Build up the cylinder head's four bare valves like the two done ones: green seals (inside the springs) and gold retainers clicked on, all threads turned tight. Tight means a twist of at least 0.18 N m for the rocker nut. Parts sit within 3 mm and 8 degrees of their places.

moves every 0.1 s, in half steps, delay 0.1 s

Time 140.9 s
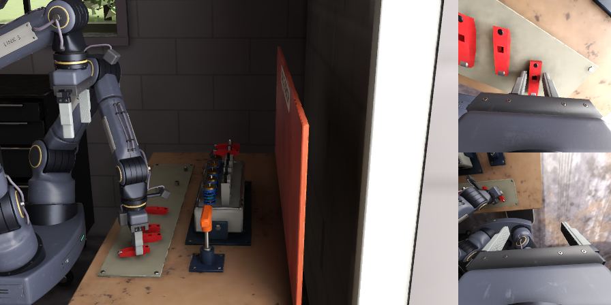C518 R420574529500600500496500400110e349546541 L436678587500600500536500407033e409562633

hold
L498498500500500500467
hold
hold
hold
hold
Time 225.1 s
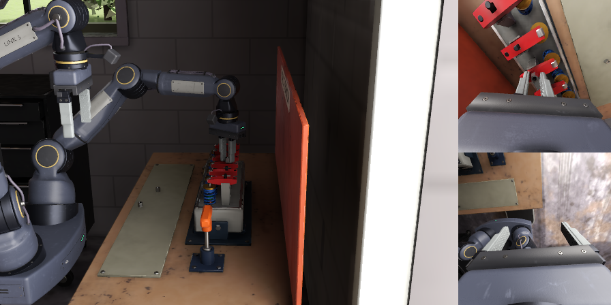C518 R420574529500600500496500400110e349546542 L499636654500600500415500552022e423575674

L498498498500392500500
L496498500500392500500
L496498500500394500500
L498498500500390500500
L498498500500390500500
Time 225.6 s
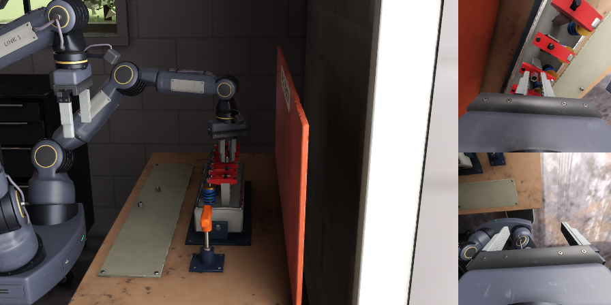C518 R420574529500600500496500400110e349546542 L499636654500600500409500458022e422573670

L498498500500390500500
L498498500500394500500
L498498500500392500500
L498498498500392500500e501498490
L498500500500390500500
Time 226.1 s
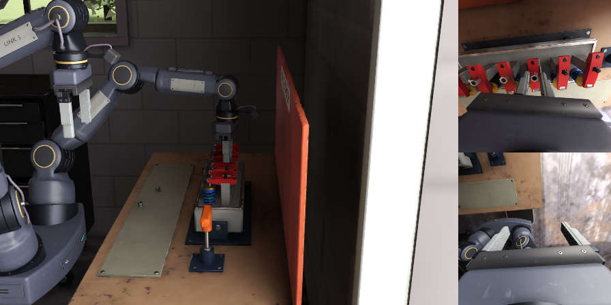C518 R420574529500600500496500400110e349546542 L499636654500600500487500401022e421571665

L498500500500392500500
L496498500500394500500
L496498500500392500500
L498498500500392500500
L498498500500390500500
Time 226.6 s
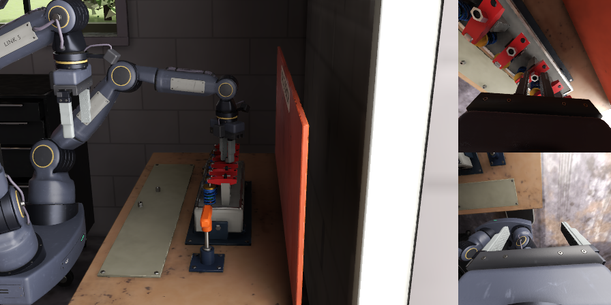C518 R420574529500600500496500400110e349546542 L499636654500600500576500435022e421570662

L498498500500392500500
L498500500500392500500
L498500500500392500500
L498498500500392500500
L496498500500390500500
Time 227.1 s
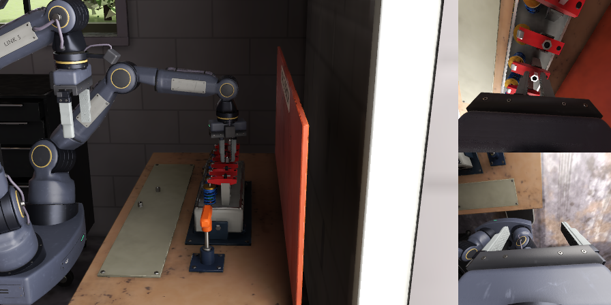C518 R420574529500600500496500400110e349546542 L499636654500600500596500528022e421569656

L496498500500392500500
L498498500500394500500
L498498498500400500500
L498498500502412500478
L498498500502440500500
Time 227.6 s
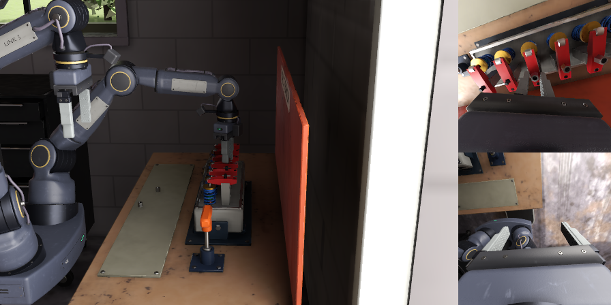C518 R420574529500600500496500400110e349546542 L499636654500600500533500594022e421569651

L498498500500472498500
hold
hold
L496500498500500500500
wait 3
L496500498500540500500
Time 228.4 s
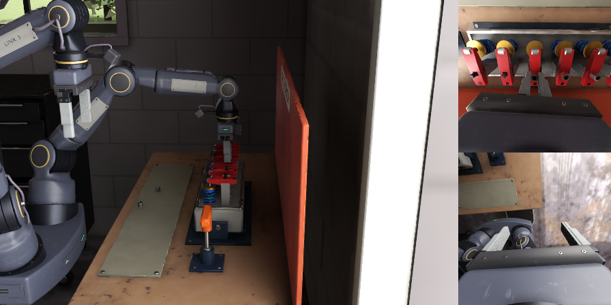C518 R420574529500600500496500400110e349546542 L499636654500600500513500599014e421569649

L496500498500580500500
L496500498500600500500
L496500500500606500500
L496500500500608500500
L496500500500612500500
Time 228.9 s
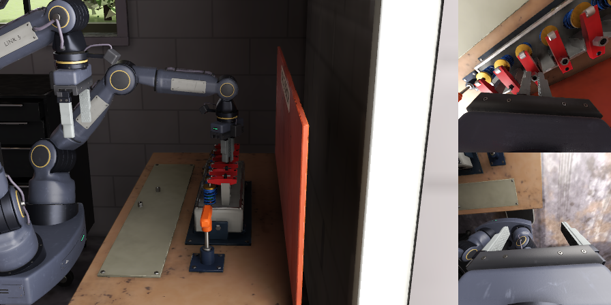C518 R420574529500600500496500400110e349546542 L499636654500600500570500571014e421568653

L498500500500610500500
L498500500500608500500
L498500500500608500500
L498500500500608500500
L498500500500610500500
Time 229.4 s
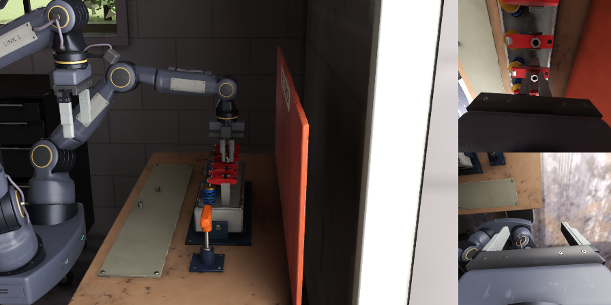C518 R420574529500600500496500400110e349546542 L499636654500600500598500479014e421569658

L498500500500608500500
L498500500500608500500
L498500500500608500500
L498500500500610500500
L498500498500606500500
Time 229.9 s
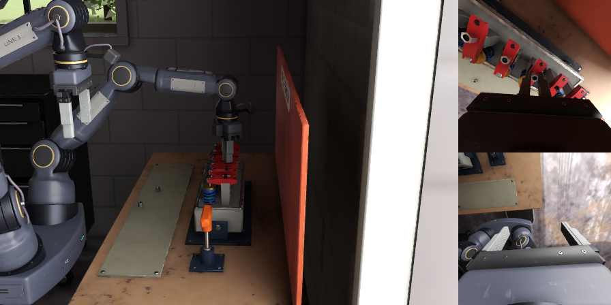C518 R420574529500600500496500400110e349546542 L499636654500600500535500406014e421570663

L498500498500606500500
L498500498500610500500
L498500498500610500500
L498500498500602500500
L498500498500580500500
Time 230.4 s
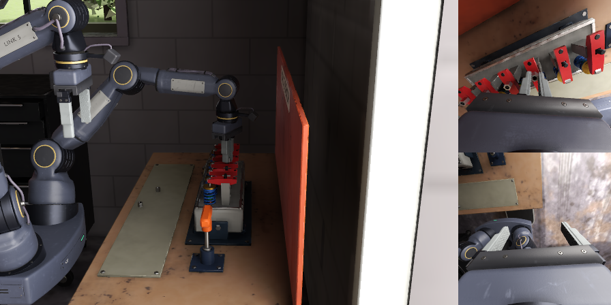C518 R420574529500600500496500400110e349546542 L499636654500600500441500419014e422572667

L498500498500554500500
L498500498500540500500
L498500498500536500500e503508512
L498500498500536500500
L498500498500540500500
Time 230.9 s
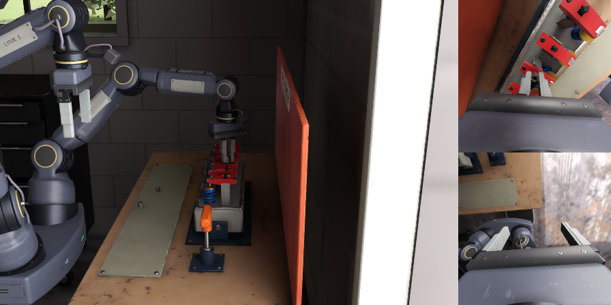C518 R420574529500600500496500400110e349546542 L499636654500600500408500460014e422573670

L498500498500564500500
L498500498500592500500
L498500498500606500500
L498500498498610500500
L498500498500608500500
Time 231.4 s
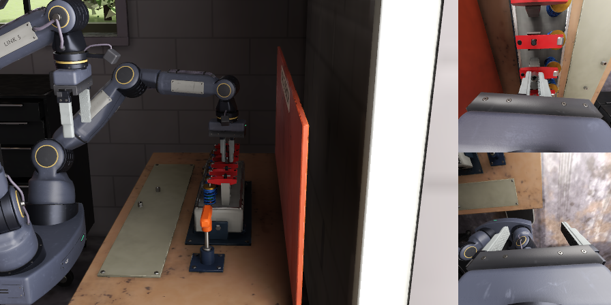C518 R420574529500600500496500400110e349546542 L499636654500600501403500526014e423575673

L498500498500608500500
L498500498500606500500
L496500498500606500500
L496500498500600500500
L496500498500590500510
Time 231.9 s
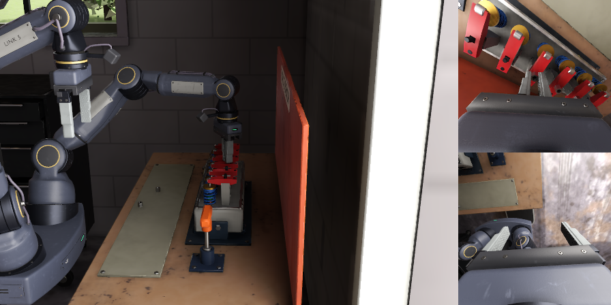C518 R420574529500600500496500400110e349546542 L499636654501600500467500595014e423577676

L496500498500558500508
L496500498500528500500
hold
hold
hold
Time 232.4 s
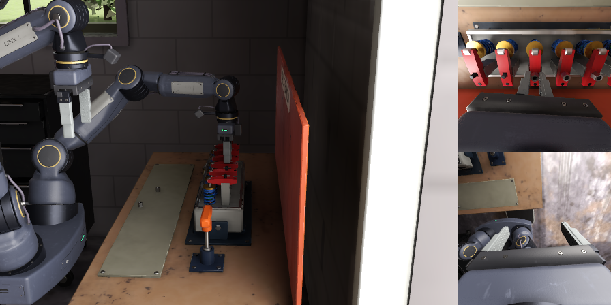C518 R420574529500600500496500400110e349546542 L499636654500600500514500599022e424578677

hold
hold
hold
L498498500500462500500
L498498500500422500500
L498498500500402500500
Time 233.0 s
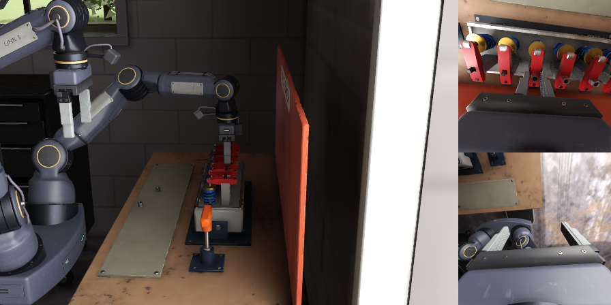C518 R420574529500600500496500400110e349546542 L499636654500600500495500600022e424578677

L498498500500396500500
L498496500500392500500
L498498500500392500500
L498498500500390500500
L498498500500390500500
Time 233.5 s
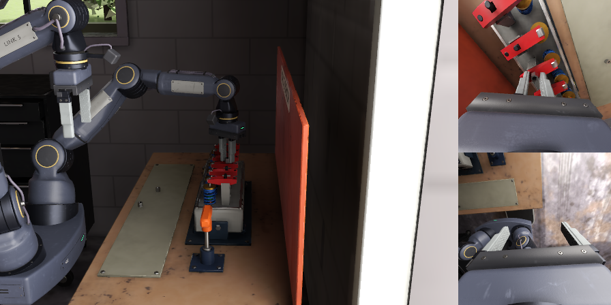C518 R420574529500600500496500400110e349546542 L499636654500600500415500552022e423575673

L498498498500392500500e499496492
L498500500500392500500
L498500500500392500500
L498498500500392500500
L496498500500392500500
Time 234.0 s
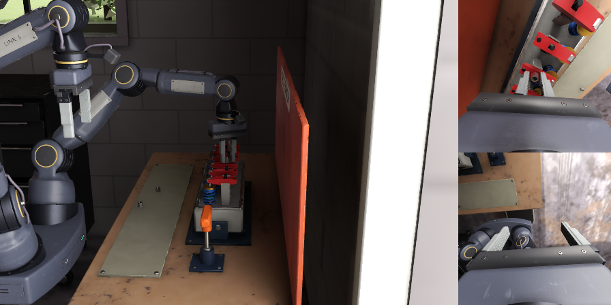C518 R420574529500600500496500400110e349546542 L499636654500600500410500457022e422573670

L496498500500392500500
L498498500500390500500
L498498498500390500500
L498498500500392500500
L498498500500392500500
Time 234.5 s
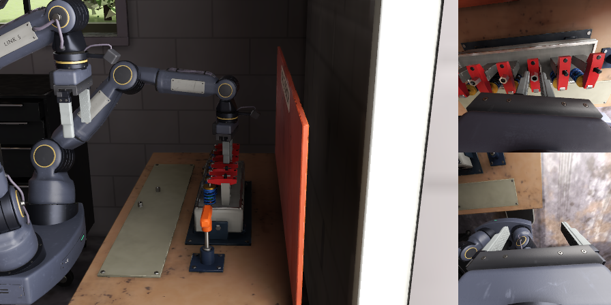C518 R420574529500600500496500400110e349546542 L499636654500600500488500401022e422571666

L498498500500392500500
L498500498500392500500
L498498500500394500500
L496498500500392500500
L496498500500390500500
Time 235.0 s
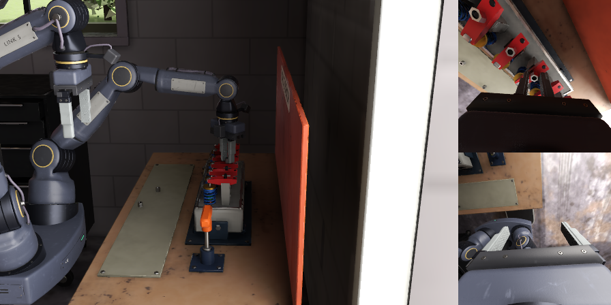C518 R420574529500600500496500400110e349546542 L499636654500600500576500434022e421570661

L498500500500390500500
L498500500500394500500
L498498500500394500500
L498498500500390500500
L498498500502390500500
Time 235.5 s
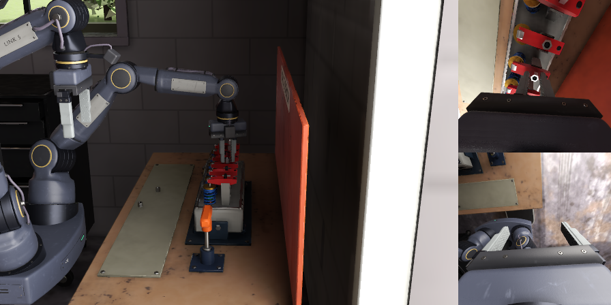C518 R420574529500600500496500400110e349546542 L499636654500600500596500528022e421569656

L498498500502392500500
L498498500500394498500
L498498500500400498500
L496498500500412500478
L498500500500442500500
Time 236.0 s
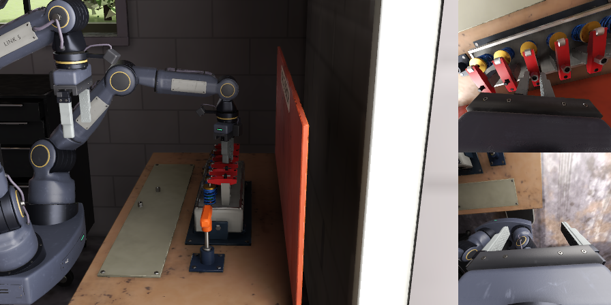C518 R420574529500600500496500400110e349546542 L499636654500600500533500595022e421569651

L498500500500472500500
hold
hold
hold
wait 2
L496498500500538500500
